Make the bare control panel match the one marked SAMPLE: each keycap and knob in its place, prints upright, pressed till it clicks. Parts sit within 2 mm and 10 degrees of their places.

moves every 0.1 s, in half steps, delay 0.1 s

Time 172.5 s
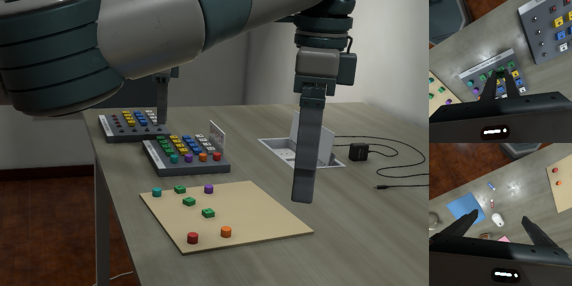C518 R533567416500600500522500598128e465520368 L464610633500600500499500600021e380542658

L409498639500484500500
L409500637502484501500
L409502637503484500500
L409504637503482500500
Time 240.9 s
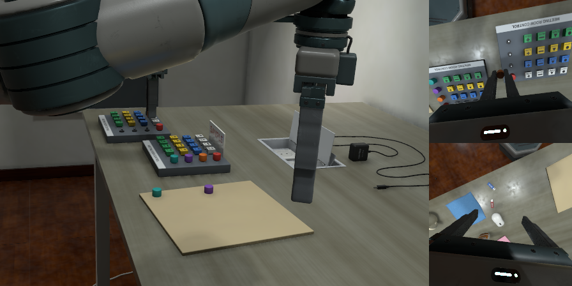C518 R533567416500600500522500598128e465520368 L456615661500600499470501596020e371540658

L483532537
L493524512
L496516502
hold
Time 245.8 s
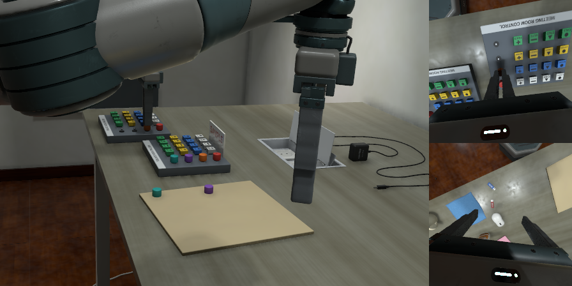C518 R532567416500600500522500598128e465520368 L454623665500600501470499595009e370541658

L498520499
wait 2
L498500496
L501484488
L515474464
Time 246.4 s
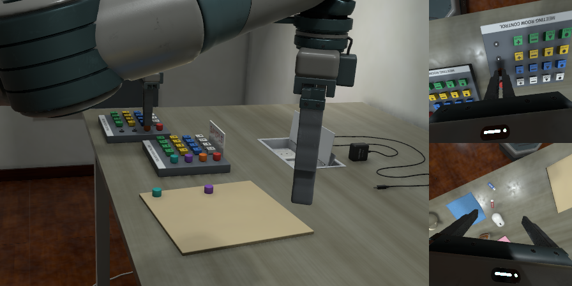C518 R533567416500600500522500598128e465520369 L454623665500600500470500595009e370541658

L527466433500500500525
L542468399
L553476378
L562484359e582522496
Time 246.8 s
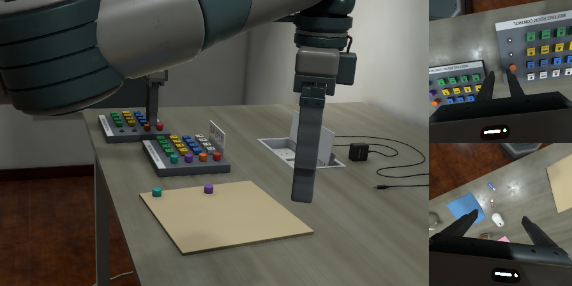C518 R533567416500600500522500598128e465520368 L460618651500600501470499595034e376543658

L567486348e596524491
L570488341e611524485
L570492338e621528478
L571494336e634528467
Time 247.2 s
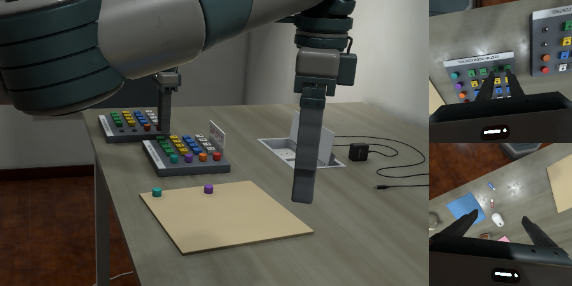C518 R533567416500600500522500598128e465520368 L472617625500600501470499595034e393547656

L570496338e638530458
L572498339498500499500e641530447
L572500339e640528439
L571504336e641528427
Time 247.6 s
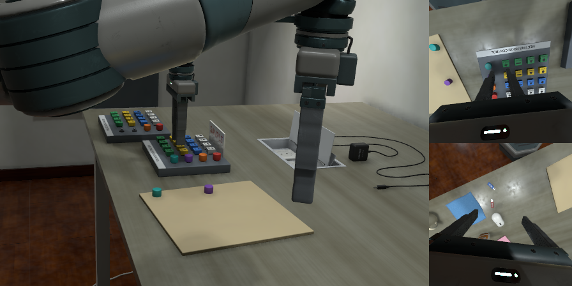C518 R533567416500600500522500598128e465520368 L485617598500600501470499595034e416551648

L570508338e643524414
L567510346
L561512356
L554516373
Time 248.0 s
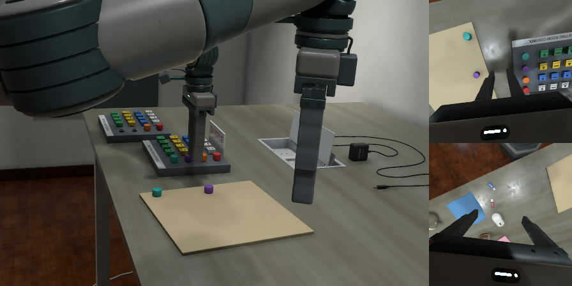C518 R533567416500600500522500598128e465520368 L497619572500600501470499595034e439555634

L546522394
L530530430
L516532462
L505526486
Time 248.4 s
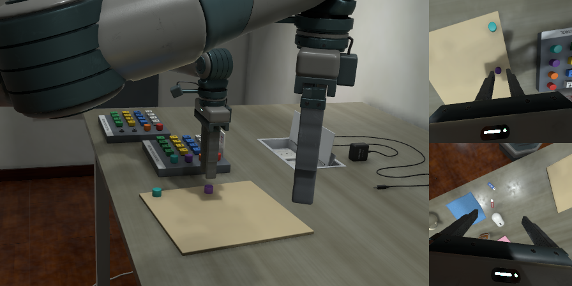C518 R533567416500600500522500598128e465520368 L503623558500600501470499595034e449559624

L501518496
hold
hold
hold
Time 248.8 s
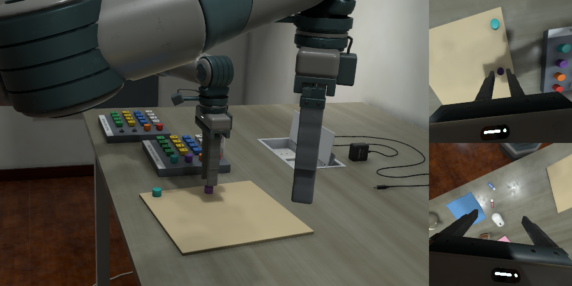C518 R533567416500600500522500598128e465520368 L503626558500600500470500595034e449561623

L497498500
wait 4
L498500503
hold
hold
hold
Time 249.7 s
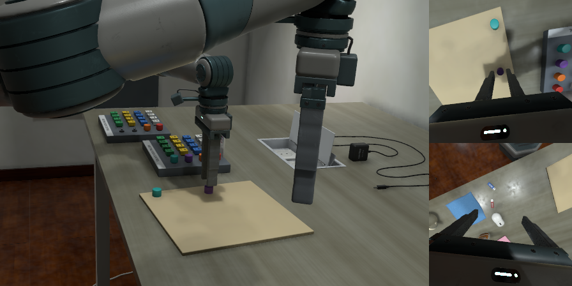C518 R533567416500600500522500598128e465520368 L503626558500600500470500595034e449561623

hold
L497510500
L499522502
L499530502
L500530500
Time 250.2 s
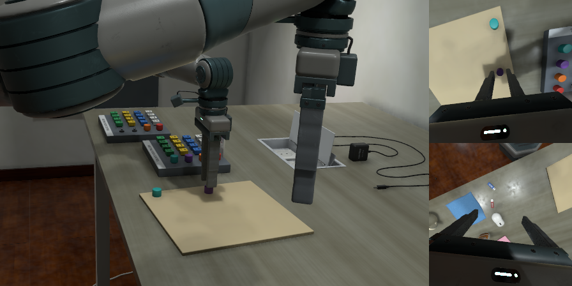C518 R533567416500600500522500598128e465520368 L503628558500600500470500595034e449562623

L498522499
L498512499
hold
L499500502500500500466
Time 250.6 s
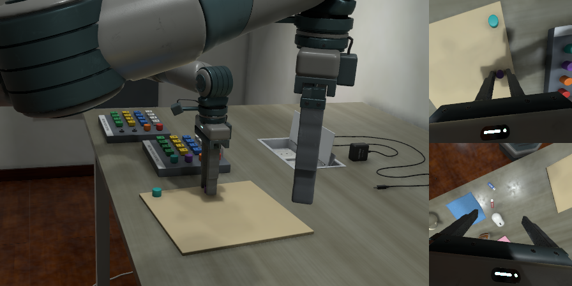C518 R533567416500600500522500598128e465520368 L503632558500600500470500595034e448564623

hold
hold
hold
L498496499
L497482500
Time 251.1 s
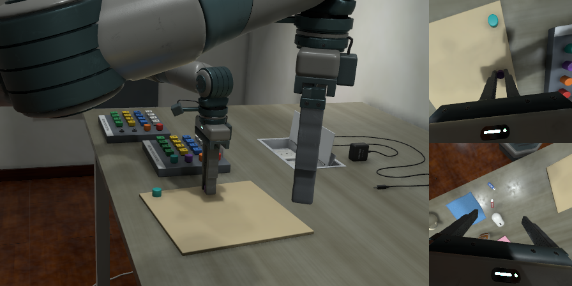C518 R533567416500600500522500598128e465520368 L503632558500600500470500595021e448564623

L495466504
L487446520e491468518
L475434541
L456434572
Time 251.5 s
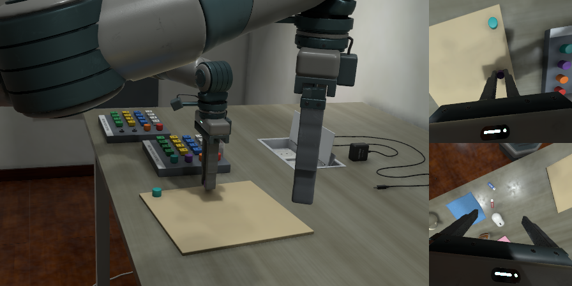C518 R533567416500600500522500598128e465520368 L502626560500600500470500595021e447560626

L441440600
L430452622
L425462631
L423470635
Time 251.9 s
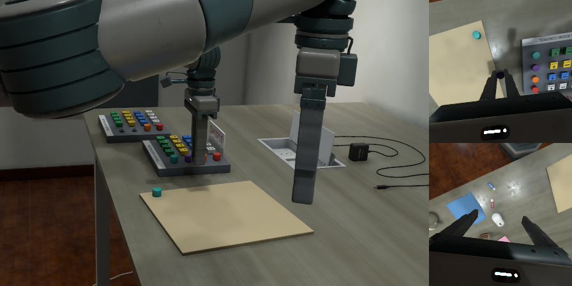C518 R533567416500600500522500598128e465520368 L493617576501600500470500595021e431554640

L422476636
L422482636e370468565
L419486637
L419490637
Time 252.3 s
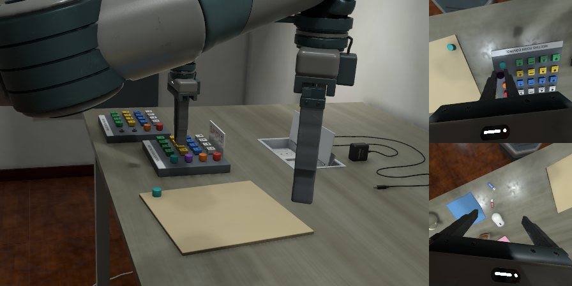C518 R533567416500600500522500598128e465520368 L480613599500600500470500595021e409549651

L419492637
L421494638
L421498638
L421500638
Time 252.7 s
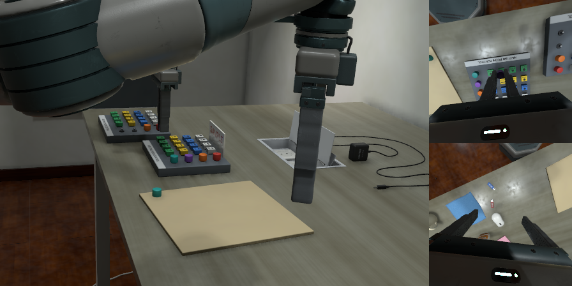C518 R533567416500600500522500598128e465520368 L467612623500600500470500596021e386544657

L419502637
L420506635
L424510630
L432516619
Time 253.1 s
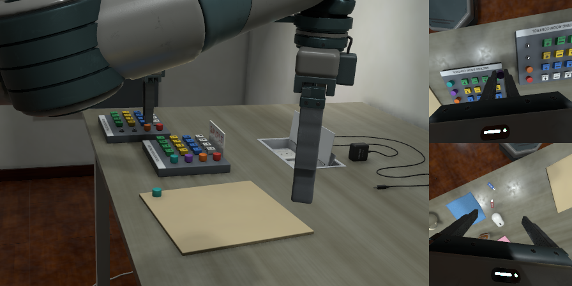C518 R533567416500600500522500598128e465520368 L454614646500600499470501596021e368539658

L442520599
L458526566
L477530535
L489524514
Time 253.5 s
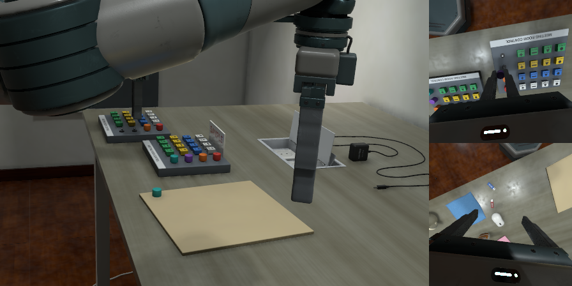C518 R533567416500600500522500598128e465520368 L445618661500600499470501595021e361537657

L498516503
hold
hold
hold
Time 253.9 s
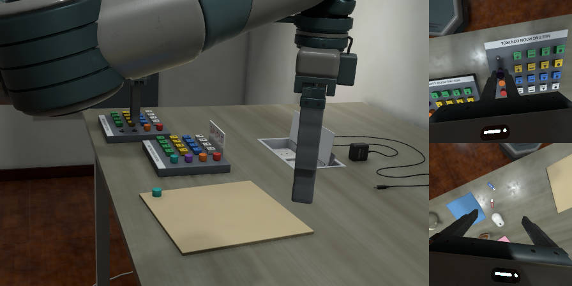C518 R533567416500600500522500598128e465520368 L444621663500600500470500595021e361537657

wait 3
L498496496
hold
hold
L500498497
L500498497
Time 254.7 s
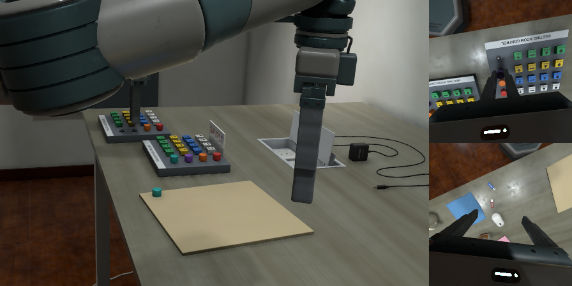C518 R533567416500600500522500598128e465520368 L444621662500600500470500595021e361537657

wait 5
L497508498
L496518499
L496524499
L498520499
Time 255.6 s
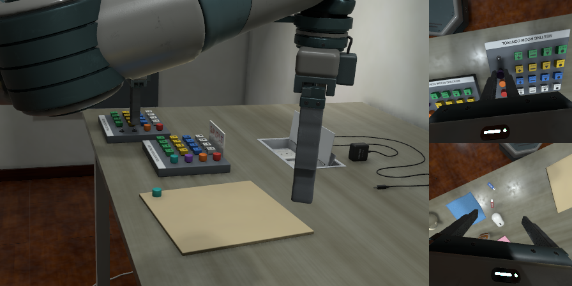C518 R533567416500600500522500598128e465520368 L444623662500600500470500595021e361537658

L498516499
L498512499
hold
L498502499
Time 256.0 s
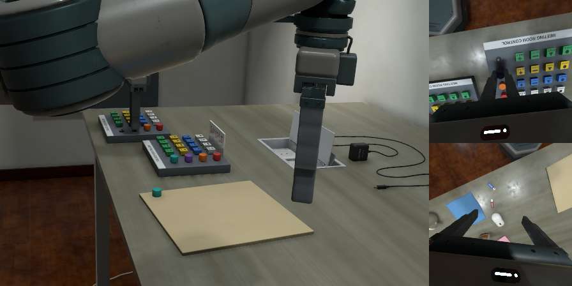C518 R533567416500600500522500598128e465520368 L444626662500600500470500595021e362537658

hold
hold
hold
L498498499500500500510
L498498499500500500507
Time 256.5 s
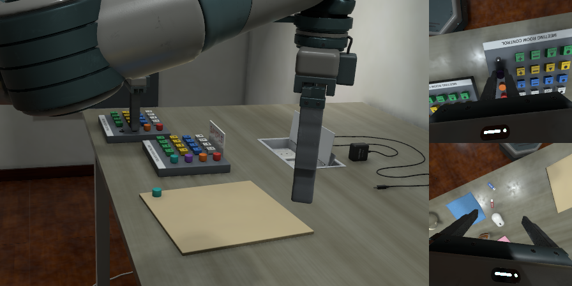C518 R533567416500600500522500598128e465520368 L444626662500600500470500595021e362538658

hold
hold
L500486497
L500468497
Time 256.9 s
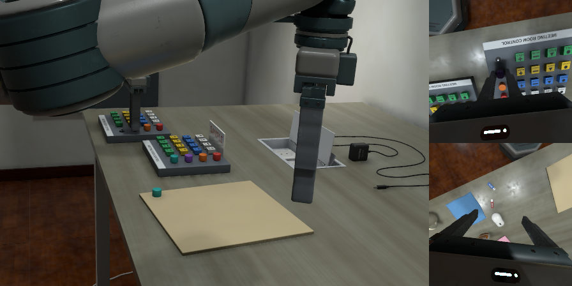C518 R533567416500600500522500598128e465520368 L444626662500600500470500595028e362538658

L498460499
L497468498
hold
hold
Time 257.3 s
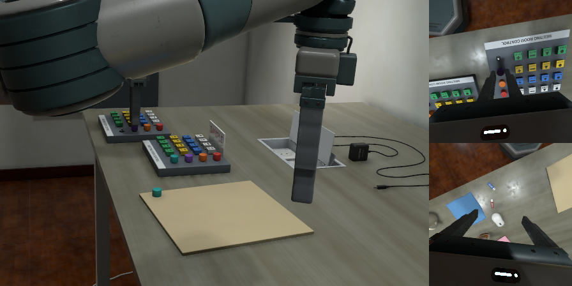C518 R533567416500600500522500598128e465520368 L444621662500600500470500595028e361537657

hold
L498498499500500500482
hold
hold
hold
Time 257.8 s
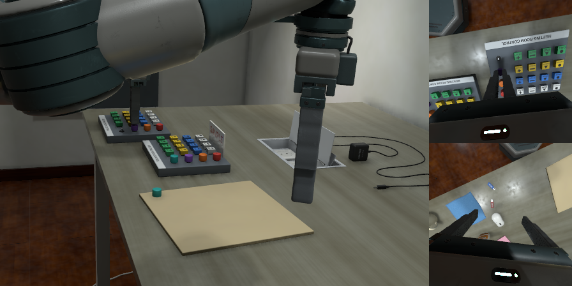C518 R533567416500600500522500598128e465520368 L444621662500600500470500595009e361537657

hold
L500504497
L500510497
L498516499
L498516499
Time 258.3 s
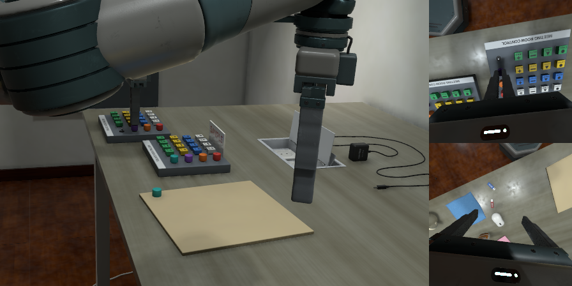C518 R533567416500600500522500598128e465520368 L444623662500600500470500595009e361537657

L498516499
L498520499
hold
hold
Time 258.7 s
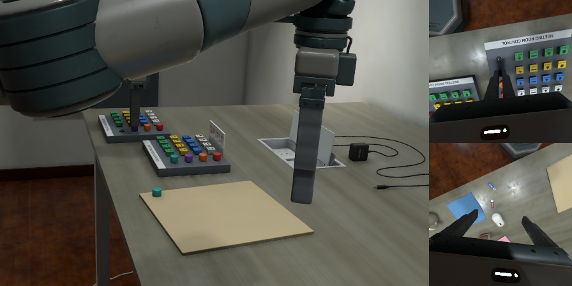C518 R533567416500600500522500598128e465520369 L444623662500600500470500595009e361537658

hold
L498500496e500508503
L501484488e497508500
L507474460
L515466429501500498525
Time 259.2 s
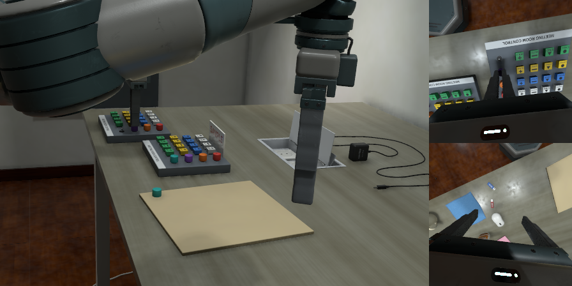C518 R533567417500600500522500598128e465520369 L445622660500600500470500595009e361538658

L524468393
L529476370
L535484352
L538488341
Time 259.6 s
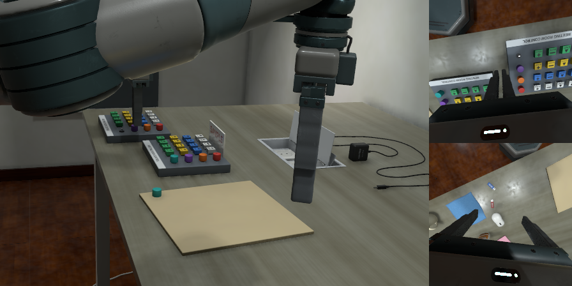C518 R533567416500600500522500598128e465520368 L450618640500600501470499595024e367540658

L538490334
L538492331
L538496331e630536486
L539498333e641536477
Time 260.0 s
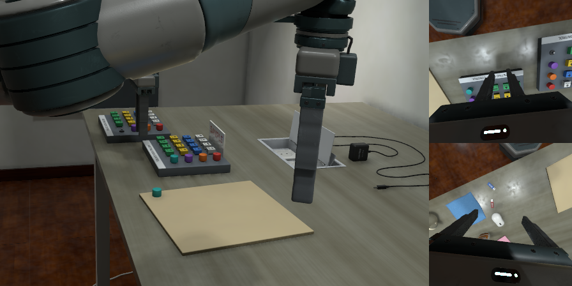C518 R533567416500600500522500598128e465520368 L456617613500600501470499595034e384545657

L539500333e651532467
L538500331
L538504331
L538506334
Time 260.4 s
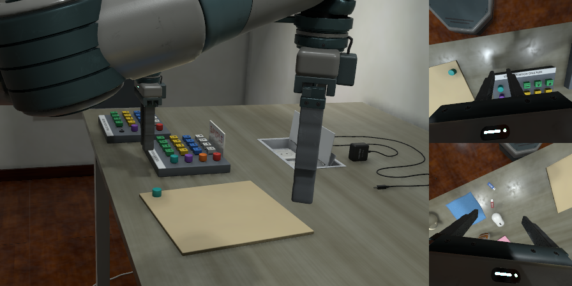C518 R533567416500600500522500598128e465520368 L463617585500600501470499595034e411551651

L536510340
L533512348
L528518364
L524522386e598526421
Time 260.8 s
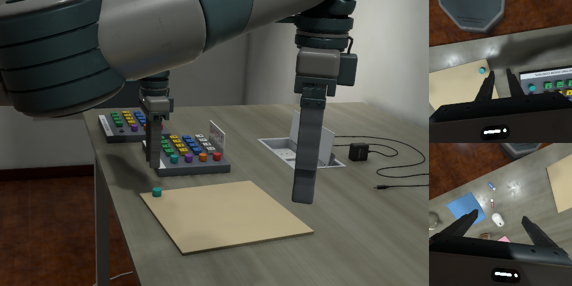C518 R533567416500600500522500598128e465520368 L470620559500600501470499595034e436558636

L516528425e562524444
L508530459
L502526484
L499518494
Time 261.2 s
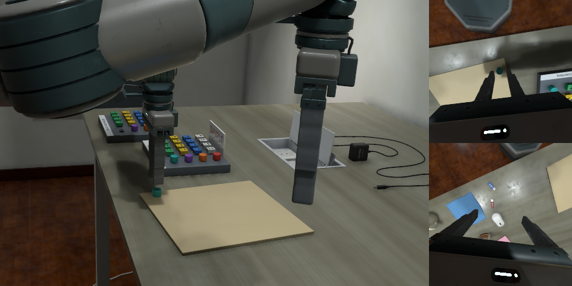C518 R533567416500600500522500598128e465520368 L472624549500600501470499595034e443561629

L498510499
hold
hold
hold
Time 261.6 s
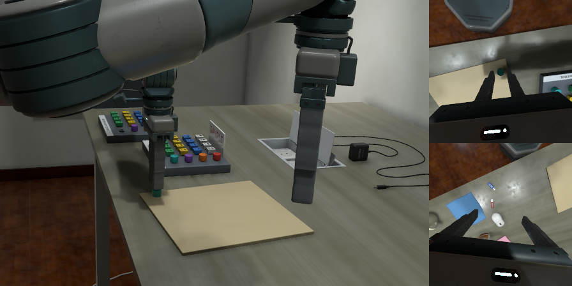C518 R533567416500600500522500598128e465520368 L472626549500600501470499595034e443562628

hold
hold
L499498502
L498498503
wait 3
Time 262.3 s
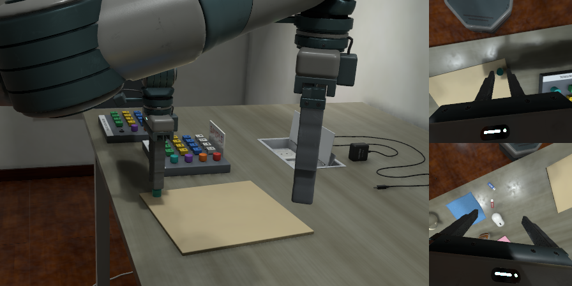C518 R533567416500600500522500598128e465520368 L472626550500600501470500595034e443562629

L500512500
L502524501
L502532501
L500530500
L500522500
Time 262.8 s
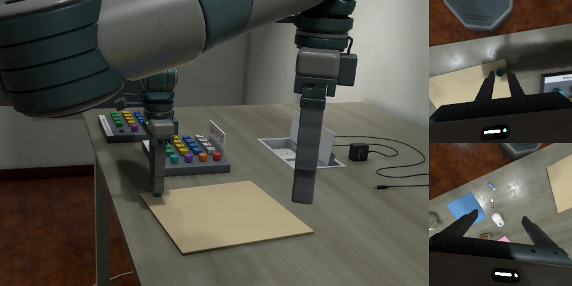C518 R533567416500600500522500598128e465520368 L472630550500600501470499595034e442565629

L499512502
L497506500
L497502500500500500466
hold
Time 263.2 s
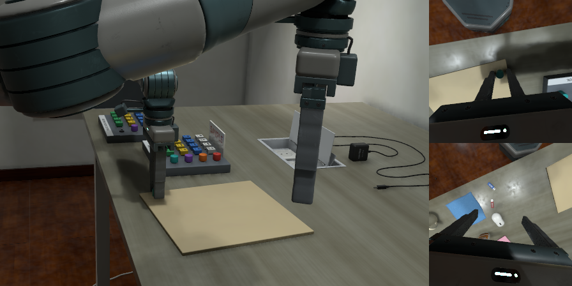C518 R533567416500600500522500598128e465520368 L472632550500600501470499595034e442566629

hold
hold
L500496500
L499482502
L498466503
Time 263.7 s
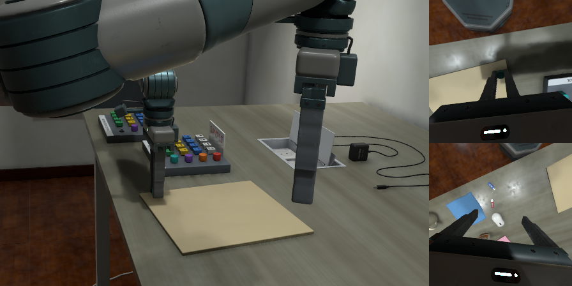C518 R533567416500600500522500598128e465520368 L472632550500600501470499595021e442565629

L489446522
L482434544
L471434580
L462442609
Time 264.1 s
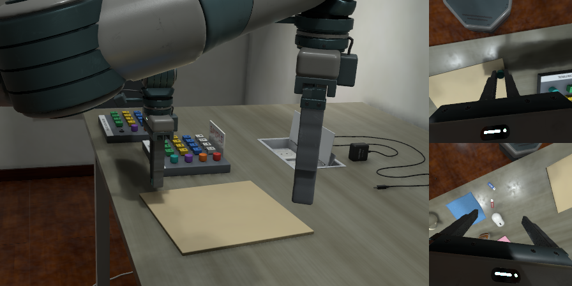C518 R533567416500600500522500598128e465520368 L471624554501600500470500595021e437559634

L455452628
L451462638e367452583
L448470641e358454574
L450476642e348458567
